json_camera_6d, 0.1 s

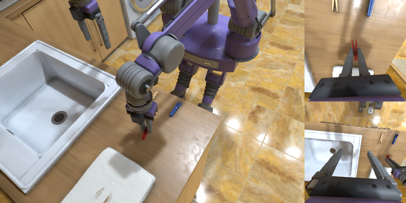R -181 -201 716, 10 58 81, 82 41 -40, 80. L -18 88 705, 9 58 81, 93 23 -28, 13. Camera 674, -10 -58 -81
{"right": {"position": [-0.181, -0.201, 0.716], "rotation": [0.559, -0.707, 0.434, 0.822, 0.407, -0.398], "gripper": 0.080}, "left": {"position": [-0.018, 0.088, 0.705], "rotation": [0.347, -0.779, 0.522, 0.933, 0.231, -0.275], "gripper": 0.013}}

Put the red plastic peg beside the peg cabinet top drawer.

{"right": {"position": [-0.181, -0.201, 0.716], "rotation": [0.559, -0.706, 0.434, 0.823, 0.407, -0.397], "gripper": 0.080}, "left": {"position": [0.036, 0.075, 0.711], "rotation": [0.410, -0.766, 0.495, 0.906, 0.281, -0.316], "gripper": 0.000}}
